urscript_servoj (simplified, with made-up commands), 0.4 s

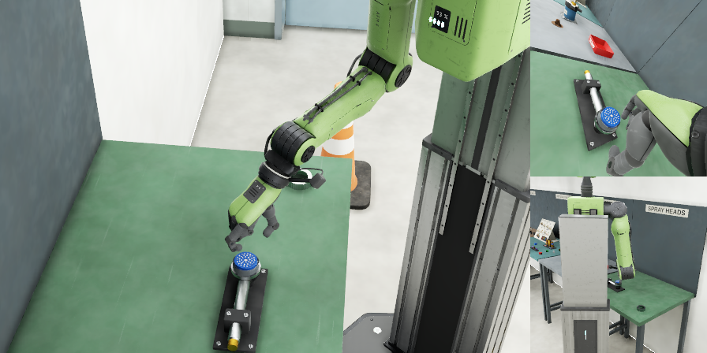R joints -21 9 108 -50 14, 364 -216 81, 1 -1 -100, 99 -14 1, 34, tips 15 13 111, 15 81 111, 6 43 74, -10 40 66. Torso joints 901. Camera 1124 596 1207, -53 -54 -65, -72 70 0
servoj([-0.3750, 0.1654, 1.8897, -0.8685, 0.2473])
rq_move(164)
set_thumb([0.015, 0.013, 0.111])
set_index([0.015, 0.081, 0.111])
set_middle([0.006, 0.043, 0.074])
set_ring([-0.010, 0.040, 0.066])
set_torso([0.901])

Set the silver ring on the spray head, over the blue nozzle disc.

servoj([-0.6346, 0.3408, 2.0095, -0.7238, 0.4212])
rq_move(163)
set_middle([0.006, 0.043, 0.073])
